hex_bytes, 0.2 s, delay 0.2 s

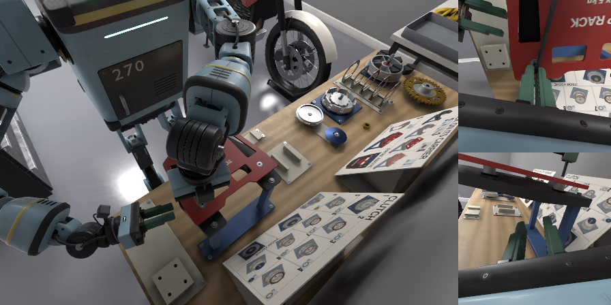R -130 617 230, 94 -6 34, 28 -43 -86, 26. L -38 510 222, 0 100 -1, 93 0 36, 4. Base. Camera 771, 4 82 57, 100 -5 0

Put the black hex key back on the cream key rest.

90B8B27B87E57B539EB6B8078017D280880C339FFF800800800
